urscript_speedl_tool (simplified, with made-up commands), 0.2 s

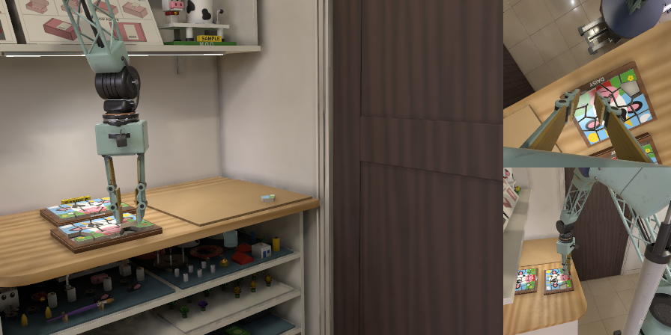R -332 358 1314, 1 100 1, -100 1 -6, 38. Base. Camera 425, -1 18 98, 100 3 0

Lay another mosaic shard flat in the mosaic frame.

speedl(in_tool([0.000, 0.000, 0.000, 0.00, 0.00, 0.00]), a=5)
rq_move(213)
set_base([0.000, 0.000, 0.00])
